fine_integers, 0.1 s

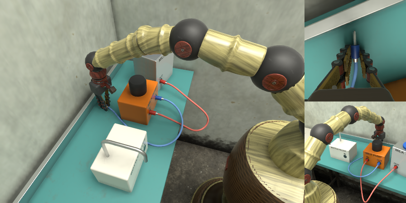R 841 -45 22, 7 -1 -100, -22 -98 -1, 18. Base. Camera 352 452 749, 28 -62 -74, -92 -39 -2
84053,-4460,2168,31168,-3500,1179,1821,0,0,0

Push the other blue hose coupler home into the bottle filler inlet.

84023,-3813,4520,31173,-3427,1173,42,-4,0,-1
